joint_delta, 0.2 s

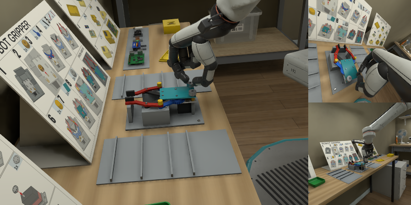R joints -17 13 114 -66 70 93, 580 12 865, 1 -3 -100, 36 -93 4, 1, tips 19 49 155, 26 80 156, 10 64 90, -14 61 80, -31 60 72. Torso joints 411. Camera 914 695 1255, -28 -82 -50, -93 36 -9

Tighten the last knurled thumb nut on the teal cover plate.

R497518481503534517499t509518491i503483491m500500500r500500500l501500500
